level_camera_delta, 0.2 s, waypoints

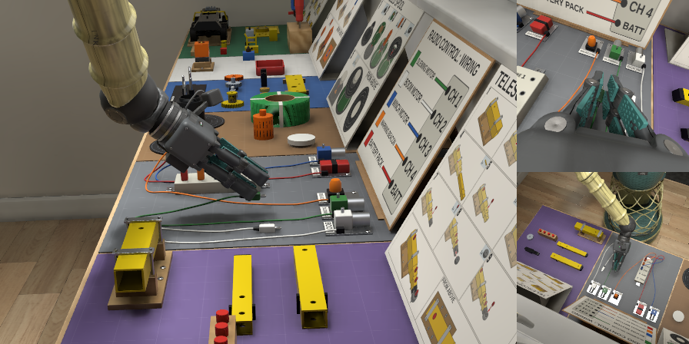R -29 433 1281, 76 64 9, 8 5 -100, 11. Camera 493, -1 31 95, 100 4 0

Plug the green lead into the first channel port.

R504475503516518519489
